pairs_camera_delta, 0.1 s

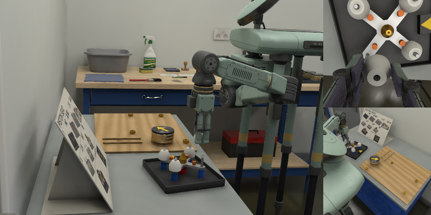R 126 93 1305, -5 96 26, -23 -27 93, 38. Base. Camera 1415, 5 -97 -25

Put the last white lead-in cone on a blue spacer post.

position x=+1 y=+4 z=-19 rotation rx=-0.6 ry=+0.2 rz=+0.0 grip=-10 | base forward=+0 left=+0 turn_left=+0.0
